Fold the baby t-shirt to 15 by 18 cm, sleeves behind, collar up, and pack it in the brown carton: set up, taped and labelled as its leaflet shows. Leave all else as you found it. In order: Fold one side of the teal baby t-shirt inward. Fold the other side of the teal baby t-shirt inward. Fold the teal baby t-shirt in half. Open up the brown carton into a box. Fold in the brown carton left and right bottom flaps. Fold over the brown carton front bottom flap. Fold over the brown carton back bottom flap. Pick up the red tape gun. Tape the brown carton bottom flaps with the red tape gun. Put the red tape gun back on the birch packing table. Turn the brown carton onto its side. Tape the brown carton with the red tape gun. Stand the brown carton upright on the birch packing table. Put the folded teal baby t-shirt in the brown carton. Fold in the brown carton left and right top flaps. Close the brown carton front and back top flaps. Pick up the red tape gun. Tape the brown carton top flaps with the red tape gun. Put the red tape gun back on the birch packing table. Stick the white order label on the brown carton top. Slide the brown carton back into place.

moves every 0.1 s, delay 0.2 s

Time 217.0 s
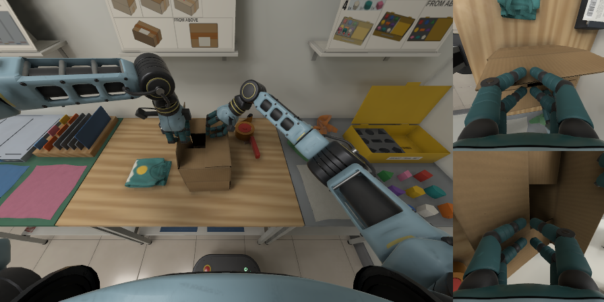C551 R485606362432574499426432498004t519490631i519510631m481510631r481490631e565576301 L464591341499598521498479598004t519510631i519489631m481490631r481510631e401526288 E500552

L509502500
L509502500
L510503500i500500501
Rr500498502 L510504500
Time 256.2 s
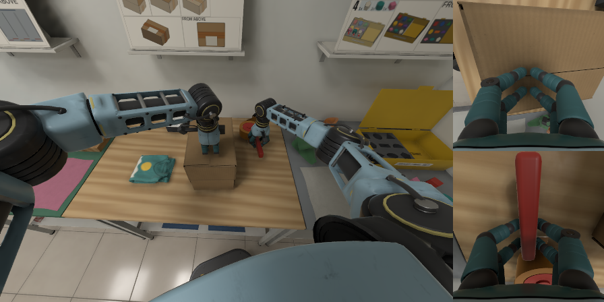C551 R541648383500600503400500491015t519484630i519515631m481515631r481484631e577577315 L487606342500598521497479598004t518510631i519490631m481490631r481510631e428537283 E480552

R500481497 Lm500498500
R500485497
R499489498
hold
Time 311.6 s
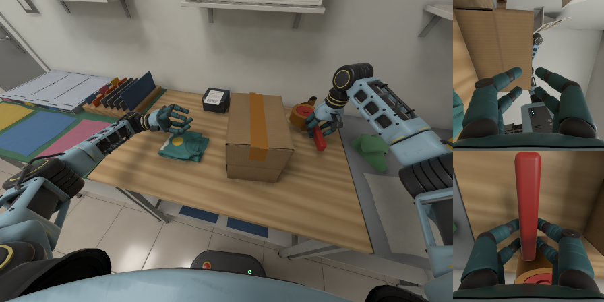C551 R588606359500600504401500512015t518484630i519515631m481515631r481484630e602563283 L464588359598483490483401502020t518518631i519482631m481482631r481518631e400578290 E506552

E441488
E454491
hold
hold
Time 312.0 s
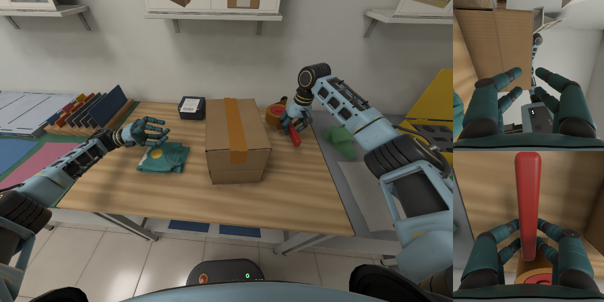C549 R563606373500600504400500493015t518484630i519515631m481515631r481484630e591564300 L441589349598483509483401499020t518518631i519482631m481482631r481518631e391578270 E495549

hold
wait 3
R500499500 L503500499
R499501501 L507501499500500501500
R499503503 L512503499500500502500
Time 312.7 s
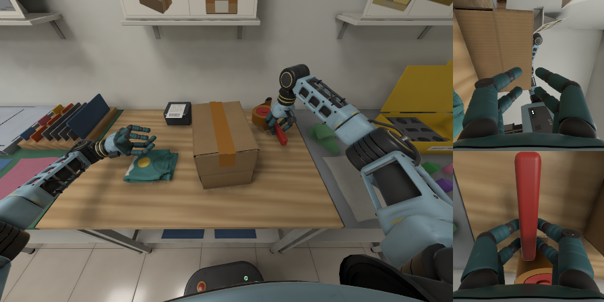C548 R554607377500600504401500487015t518484630i519515631m481515631r481484630e586564306 L434589345597483515483401498020t518518631i519482631m481482631r481518631e389579263 E491549

R499505504 L515503498500500503500
R499506505 L518504498500500503500
R500507505 L520505498499500504500
R499509505m500461472 L522506499499499504500
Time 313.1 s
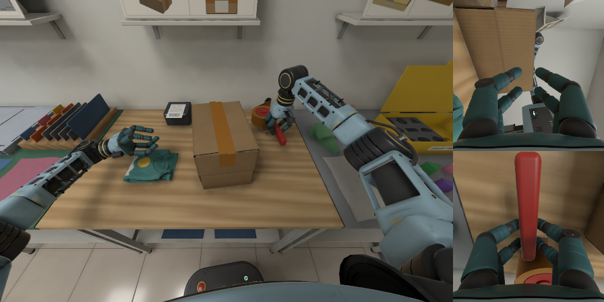C548 R554608378499600503401500487015t518484630i519515631m481515631r481484630e585565306 L437590345598484515485401498020t518518631i519482631m481482631r481518631e389579263 E491549

R499510505 L523506499499499504500
R499510504 L523506499500499504500
R500510503 L523506499500500504500
R500510501 L524506499500500505500
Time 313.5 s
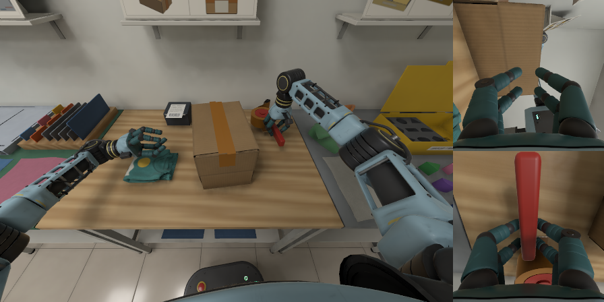C548 R553611380499600503401500487015t518484630i519515631m481515631r481484630e583565307 L444592345598489515489401499020t518518631i519482631m481482631r481518631e388579262 E491549

R500510500 L524505499499500505500
R500510500 L523505499499499505500
R500510499 L522505499499499504500
R500509499 L520505499500500503500
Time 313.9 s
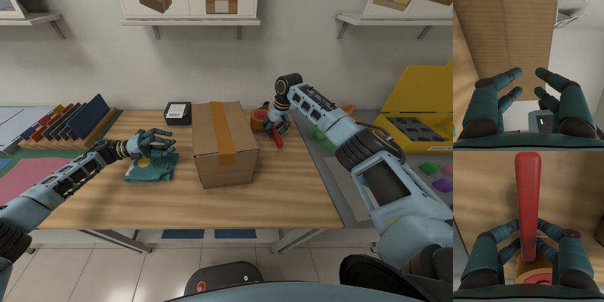C548 R553615381499600503401500487015t518484630i519515631m481515631r481484630e581566307 L452595346599494515494400499020t518518631i519482631m481482631r481518631e389580263 E491549

R500508499 L518505499500500503500
R500506499 L516503499500500503500
R500505499 L513502499
hold
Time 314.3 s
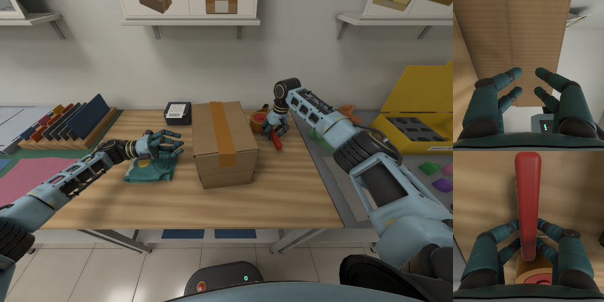C548 R553619381499600503401500487015t518484630i519515631m481515631r481484630e581568307 L459597346599498516498400500020t518518631i519482631m481482631r481518631e390580263 E491549

hold
L501500499
hold
hold
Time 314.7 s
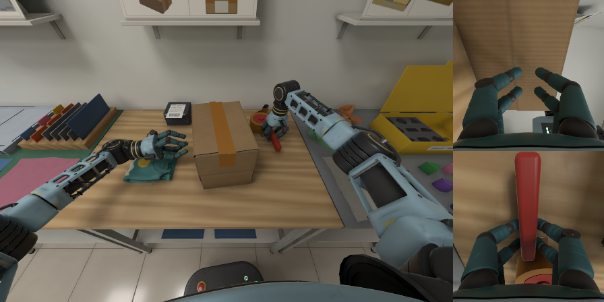C548 R553621381499600504401500487015t518484630i519515631m481515631r481484630e581569307 L462597346599500516500400500020t518518631i519482631m481482631r481518631e390581264 E491549

hold
R500500498500500500500t500511496i500479490m500478488r500522490 L500499498
Rt500499500i500499500m500501500r500501500
Rt500498500i500502500m500502500r500498500
Rt500496500i500504500m500504500r500496500
Rt500490500i500511500m500512500r500490500
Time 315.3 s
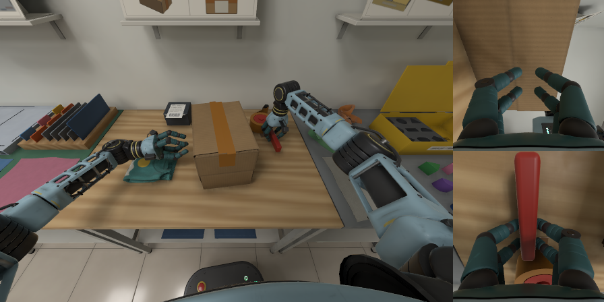C548 R553621381499600504401500487017t518483630i519516631m481516631r481483631e581569307 L462597346599500516500400500020t518518631i519482631m481482631r481518631e390581264 E491549

Rt500489500i500512499m500512499r500489499
Rt500494501i500508500m500509500r500493500
hold
Rm500501500
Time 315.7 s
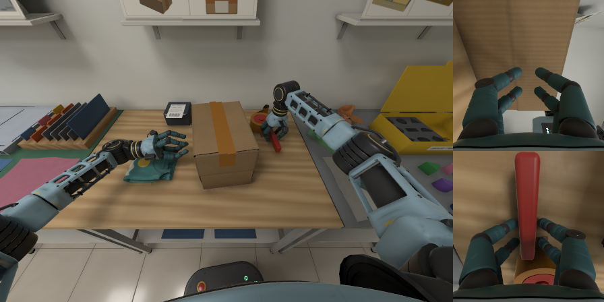C548 R553621381499600504401500487035t518474631i519524631m481525631r481474631e581569307 L462597346599500516500400500020t518518631i519482631m481482631r481518631e390581264 E491549

Rr500501500
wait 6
R500491498
R500483497
R500473496
R501469495
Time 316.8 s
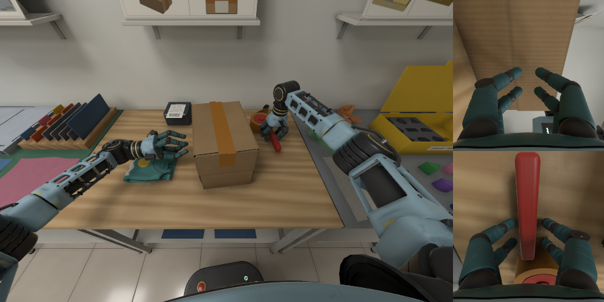C548 R553621381499600504401500487040t518472631i519528631m481528631r481472631e581569307 L462597346599500516500400500020t518518631i519482631m481482631r481518631e390581264 E491549

R500469495
R500473496
R500482497
hold
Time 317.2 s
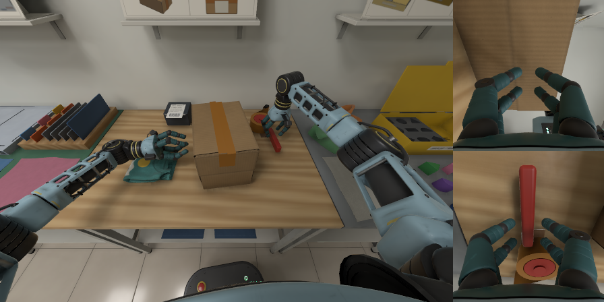C548 R553612380499600504401500487040t518472631i519528631m481528631r481472631e583566307 L462597346599500516500400500020t518518631i519482631m481482631r481518631e390581264 E491549

hold
hold
R500499498
hold
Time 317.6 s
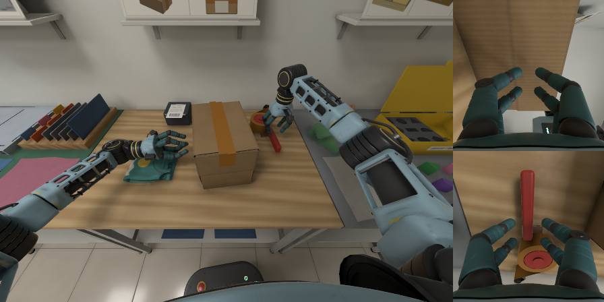C548 R553607380499600504401500487040t518472631i519528631m481528631r481472631e583564307 L462597346599500516500400500020t518518631i519482631m481482631r481518631e390581264 E491549

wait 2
R500497497499500503500t500506500i500490500m500490500r500510500
R500494495499500506500
R500491492498499510500t500506500i500495500m500495500r500505500
R499489490498499512500i500499500m500498500r500501500e512498495
